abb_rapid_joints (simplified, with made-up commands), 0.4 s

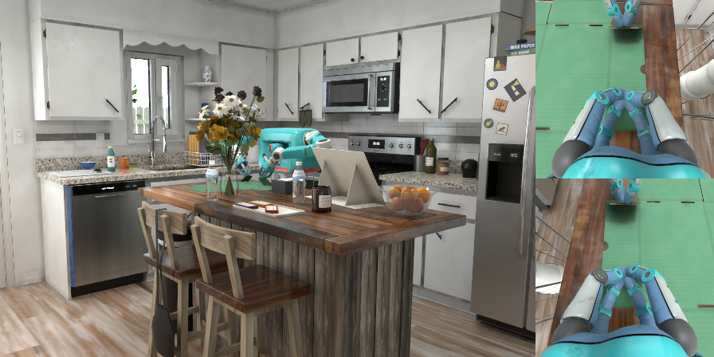R joints 68 52 -73 122 -95 41 -57, 354 -22 983, -1 70 -71, 72 -49 -49, 0, tips 0 -7 123, 8 0 123, 0 4 121, -7 0 122. L joints 58 69 -67 128 -82 40 -74, 349 118 984, 1 -71 -70, -70 -51 50, 0, tips 0 5 122, 6 0 122, 0 -5 121, -5 0 120. Torso joints 485. Base. Camera 2311 2411 1340, -65 -75 -12, -75 66 0
T_ROB_R: MoveAbsJ [67.8,51.7,-73.2,122.3,-94.9,41.4,-56.5], v10, fine, tool0;
T_ROB_R: g_MoveTo 0.0;
T_ROB_R: Set_thumb [0.0,-6.7,122.9];
T_ROB_R: Set_index [8.4,0.0,123.4];
T_ROB_R: Set_middle [0.0,4.0,121.3];
T_ROB_R: Set_ring [-7.2,0.0,121.7];
T_ROB_L: MoveAbsJ [58.0,69.4,-67.3,128.1,-82.3,40.1,-73.6], v10, fine, tool0;
T_ROB_L: g_MoveTo 0.0;
T_ROB_L: Set_thumb [0.0,5.2,122.1];
T_ROB_L: Set_index [6.1,0.0,122.5];
T_ROB_L: Set_middle [0.0,-4.6,121.2];
T_ROB_L: Set_ring [-5.0,0.0,120.3];
Set_torso [484.8];
Set_base [0.0,0.0,0.0];

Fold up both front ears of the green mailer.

T_ROB_R: MoveAbsJ [67.6,46.6,-76.2,119.2,-100.6,43.0,-53.1], v100, fine, tool0;
T_ROB_R: Set_thumb [0.0,6.8,114.6];
T_ROB_R: Set_index [-13.6,0.0,108.9];
T_ROB_R: Set_middle [0.0,-13.9,109.3];
T_ROB_R: Set_ring [14.1,0.0,109.3];
T_ROB_L: MoveAbsJ [58.3,64.1,-70.8,126.4,-91.1,40.6,-67.6], v100, fine, tool0;
T_ROB_L: Set_thumb [0.0,-21.8,99.1];
T_ROB_L: Set_index [-31.1,0.0,85.3];
T_ROB_L: Set_middle [0.0,31.5,85.3];
T_ROB_L: Set_ring [30.0,0.0,86.4];
Set_base [0.1,0.0,0.0];
